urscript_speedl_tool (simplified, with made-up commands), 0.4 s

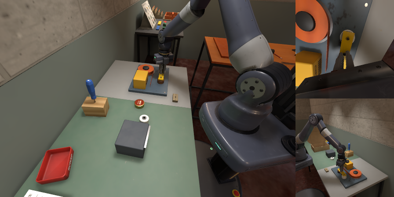R 108 460 762, 1 100 0, 95 0 32, 10. Base. Camera 534, 2 68 73, 100 -3 0

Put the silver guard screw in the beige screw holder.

speedl(in_tool([0.000, 0.001, -0.018, 0.00, 0.00, 0.00]), a=5)
rq_move(239)
set_base([0.000, 0.000, 0.000])
